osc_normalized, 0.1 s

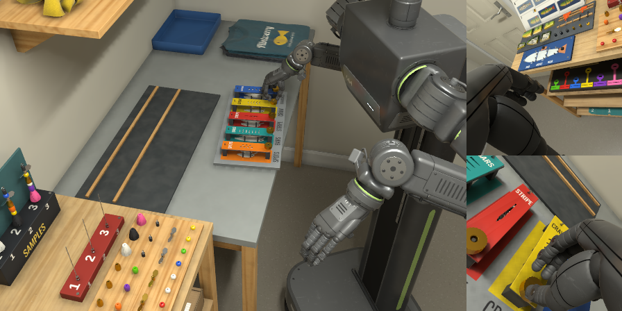R 180 -460 902, 0 1 -100, 93 -36 0, 14, tips 13 26 105, 20 53 105, 5 53 105, -8 34 53, -18 34 48. L 380 390 1194, 0 0 -100, -99 -17 0, 81, tips 13 10 103, 18 -89 104, 3 -90 105, -11 -90 102, -24 -88 86. Base. Camera 698 927 1963, -19 -72 -67, -96 27 -2

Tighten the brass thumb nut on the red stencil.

[0.011, 0.021, 0.005, -0.001, 0.000, 0.117, 0.06, 0.000, -0.009, 0.000, 0.000, 0.010, 0.000, 0.000, 0.011, 0.000, 0.000, 0.000, 0.000, 0.000, 0.000, 0.000, 0.000, 0.000, 0.000, 0.000, 0.000, 0.000, -1.00, 0.000, 0.000, 0.000, 0.000, 0.000, 0.000, 0.000, 0.000, 0.000, 0.000, 0.000, 0.000, 0.000, 0.000, 0.000, 0.000, 0.000, 0.000]
